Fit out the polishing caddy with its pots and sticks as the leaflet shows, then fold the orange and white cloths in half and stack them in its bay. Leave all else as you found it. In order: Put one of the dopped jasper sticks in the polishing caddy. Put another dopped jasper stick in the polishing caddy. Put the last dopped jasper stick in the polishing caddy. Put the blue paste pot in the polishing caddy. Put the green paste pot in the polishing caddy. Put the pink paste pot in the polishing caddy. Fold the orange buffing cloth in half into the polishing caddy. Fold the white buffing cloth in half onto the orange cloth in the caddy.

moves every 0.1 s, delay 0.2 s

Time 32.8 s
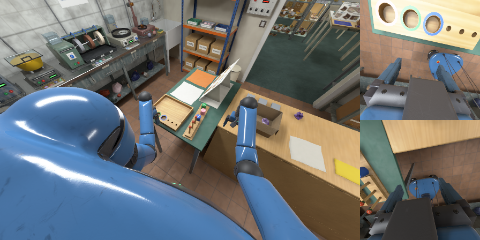C554 R584665359500600500584500445094e566624283 L448679385500600500584500445094e458646310 E533554

hold
R500497500 L500497500
R500490500e500491500 L500490500e500491500
R500481500e500482500 L500482500e500482500
R500476499e500478500 L500477499e500478500
R500476499e500479500 L500476499e500479500
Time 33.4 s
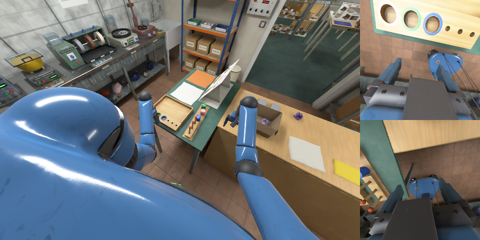C554 R584664359500600500584500445094e566625283 L448679385500600500584500445094e457647310 E533554

R500479499e500480500 L500479499e500480500
R500486500e500482499 L500486500e500481498
L500494500
hold
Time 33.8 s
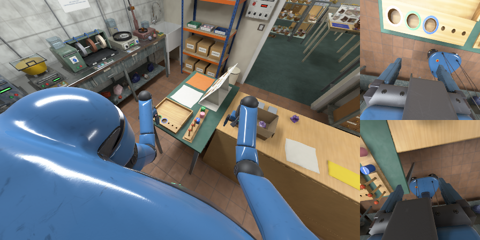C554 R584665359500600500584500445094e566624283 L449679385500600500584500445094e458647310 E533554

hold
hold
hold
hold
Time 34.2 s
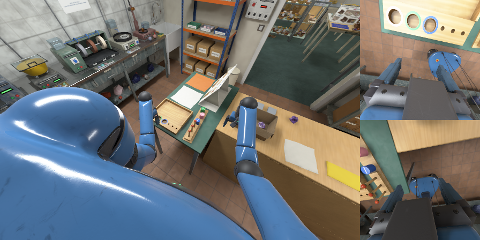C554 R584665359500600500584500445094e566624283 L448679385500600500584500445094e458646310 E533554

B500502500
B499504499
B499507498
B499509497
B499512496
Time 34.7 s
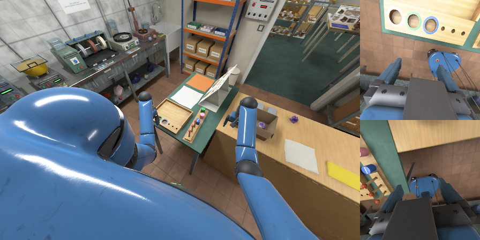C554 R584665359500600500584500445094e566624283 L448679385500600500584500445094e457646310 E533554

B498515495
B498517494
B498519494
B497522493
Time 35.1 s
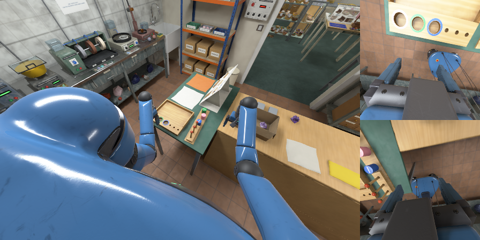C554 R584665359500600500584500445094e567624283 L448679385500600500584500445094e458646309 E533554

B497525492
B497527492
B496529491
B496532490
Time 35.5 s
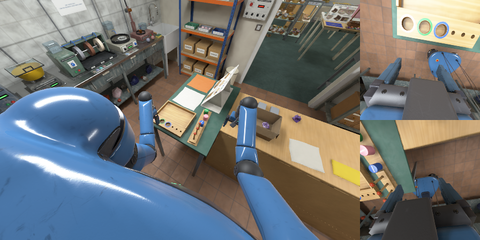C554 R584665359500600500584500445094e566624283 L448679385500600500584500445094e457646310 E533554

B496534489
B496536489
B495538488
B495540488
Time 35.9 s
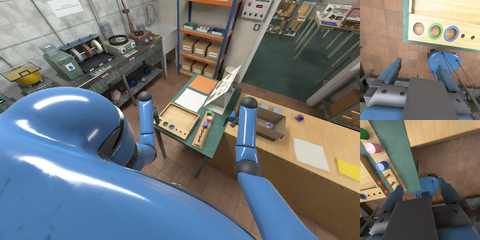C554 R584665359500600500584500445094e566624283 L448679385500600500584500445094e457646310 E533554

B495542487
R499499500 B496544486
B495545486
B494546486
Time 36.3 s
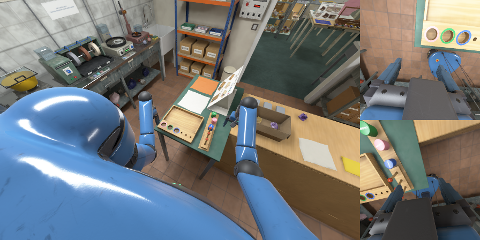C554 R584665359500600500584500445094e568624283 L448679385500600500584500445094e459646309 E533554

B494548485
B495550484
B495551484
B494551484
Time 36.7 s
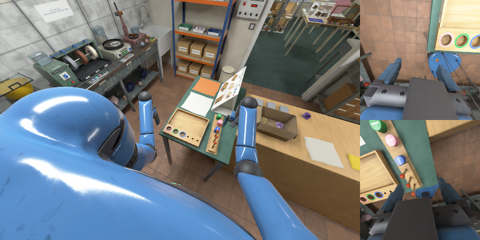C554 R584665359500600500584500445094e568624283 L448679385500600500584500445094e460646309 E533554

B494553483
L500500500 B494554483
B494554483
B494555483
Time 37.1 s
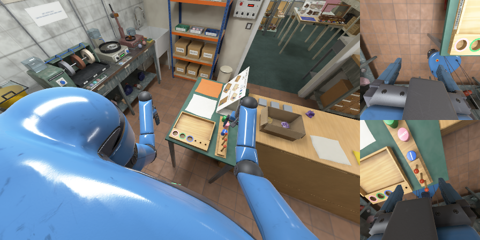C554 R584665359500600500584500445094e566624283 L448679385500600500584500445094e457646310 E533554

B494556483
B493556483
B493555482
B494556482
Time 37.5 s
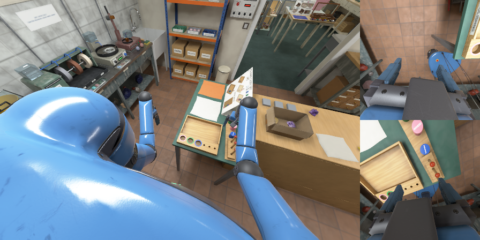C554 R584665359500600500584500445094e566624283 L449679385500600500584500445094e458646310 E533554

B494556482
B494556482
B494556483
B494556483
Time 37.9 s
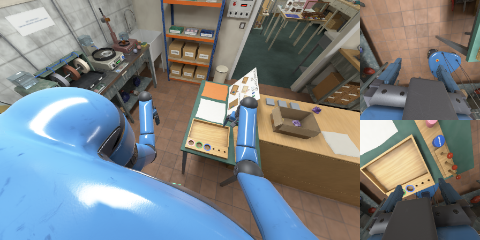C554 R584665359500600500584500445094e569624282 L449679385500600500584500445094e460646308 E533554

B494555483
B494554483
B493553483
B494552484
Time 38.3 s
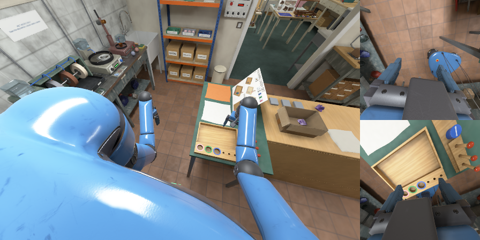C554 R584665359500600500584500445094e569624282 L449679385500600500584500445094e460646308 E533554

B494552484
B494550484
B494549484
B495548485
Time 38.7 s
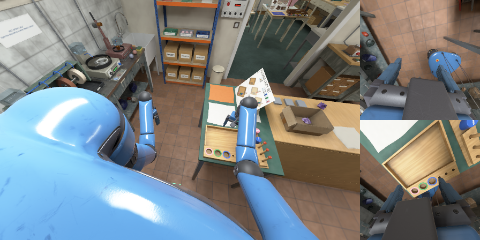C554 R584665359500600500584500445094e566624283 L449679385500600500584500445094e458646310 E533554

B495547486
B495545486
B495543486
B495541487
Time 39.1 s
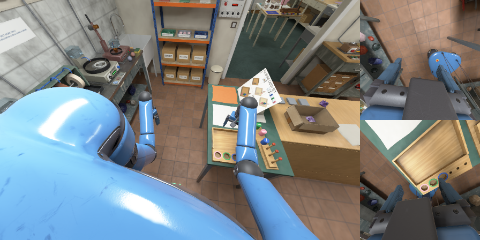C554 R584665359500600500584500445094e567624283 L449679385500600500584500445094e458646310 E533554

B495539488
B496537488
B496536489
B496534490
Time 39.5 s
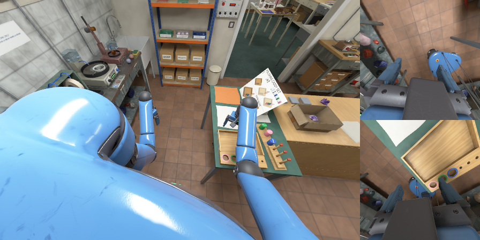C554 R584665359500600500584500445094e567624283 L449679385500600500584500445094e458646310 E533554

B496531490
B497528491
B497527492
B497524492
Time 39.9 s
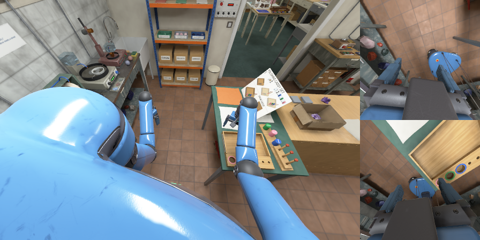C554 R584665359500600500584500445094e568624282 L449679385500600500584500445094e459646309 E533554

B497521493
B498519494
B498517495
B498514496
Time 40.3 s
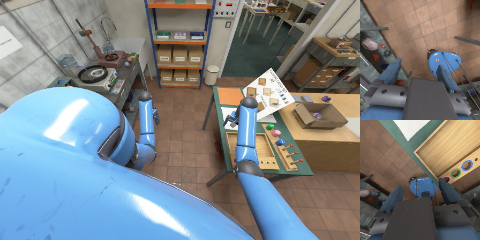C554 R584665359500600500584500445094e567624283 L449679385500600500584500445094e458646309 E533554

B498511497
B499509497
B499506498
B500503499
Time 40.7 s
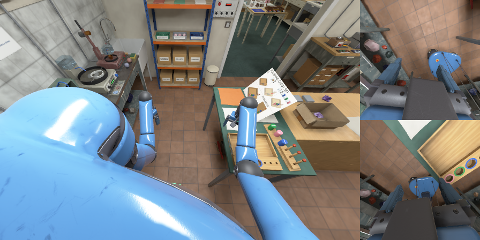C554 R584665359500600500584500445094e567624283 L449679385500600500584500445094e458646310 E533554

hold
hold
hold
hold
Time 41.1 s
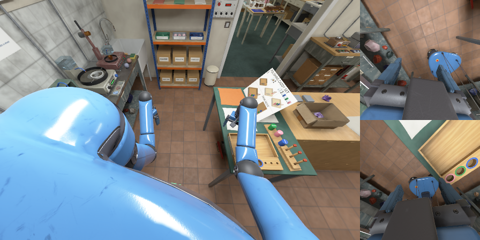C554 R584665359500600500584500445094e566624283 L448679385500600500584500445094e457646310 E533554

hold
hold
E487501
E460502
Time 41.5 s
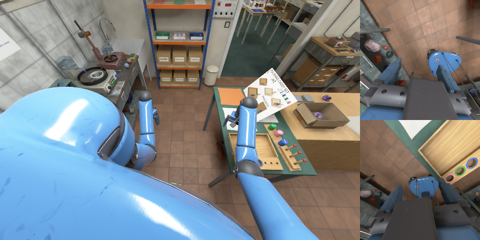C554 R584665359500600500584500446094e566624283 L448679385500600500584500446094e458646310 E533554

E426504
E396506
E380507
E380507
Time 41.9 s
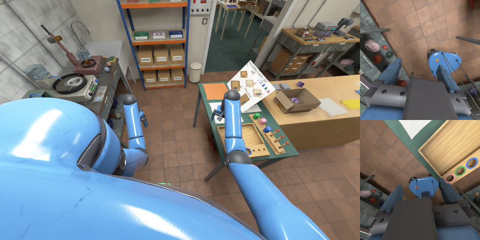C555 R540665380500600500597500476094e548624303 L404679361500600500597500476094e437646293 E514555

E396506
E427505
hold
hold
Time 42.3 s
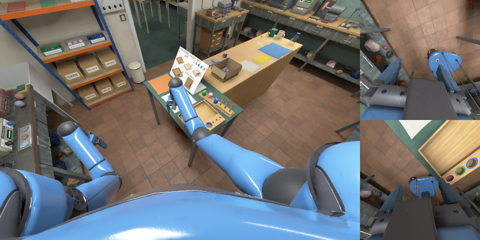C557 R481665385500600500599500516094e519623317 L363679314500600500599500516094e421645264 E491557

hold
hold
hold
hold
hold
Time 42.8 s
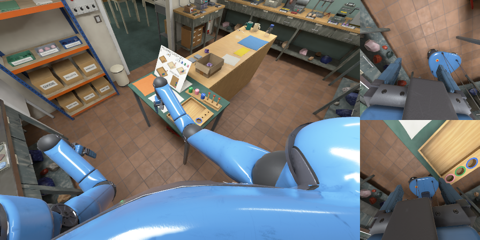C557 R473665384500600500598500521094e515623318 L359679306500600500598500521094e419645260 E488557

B501501499
B502503497
B504506495
B507510493
B510513490
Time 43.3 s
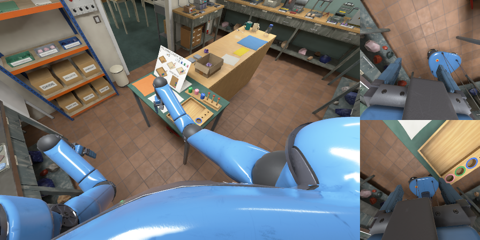C557 R473664384500600500598500521094e514623318 L359679306500600500598500521094e419645260 E488557

B512516486
B514519484
B517523482
B519525479
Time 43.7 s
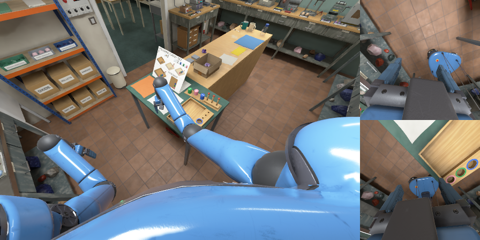C557 R473664384500600500598500521094e515623318 L359679306500600500598500521094e419645260 E488557

B521527477
B523530475
B525533473
B527535471
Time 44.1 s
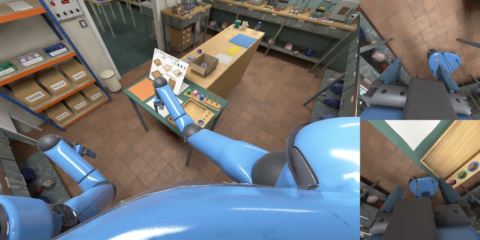C557 R473664384500600500598500521094e516623318 L359679306500600500598500521094e421645258 E488557

B529537469
B530540467
B531542465
B533543464
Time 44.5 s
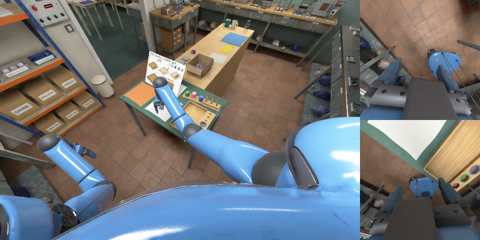C557 R473664384500600500598500521094e515623318 L359679306500600500598500521094e419645260 E488557

B535544463
B536545462
B536546461
B536547460
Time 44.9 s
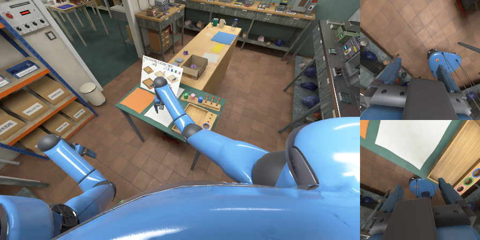C557 R473664384500600500598500521094e517623317 L359679306500600500598500521094e422645257 E488557

B537548459
B538548459
B538548460
B538549460
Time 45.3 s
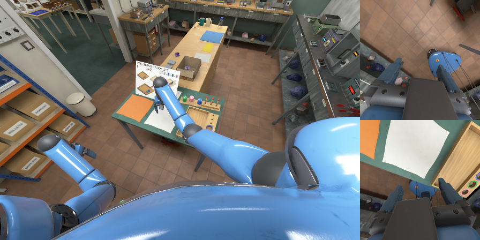C557 R473664384500600500598500521094e515623318 L359679306500600500598500521094e419645260 E488557

B538549459
B537548459
B536546461
B536546462
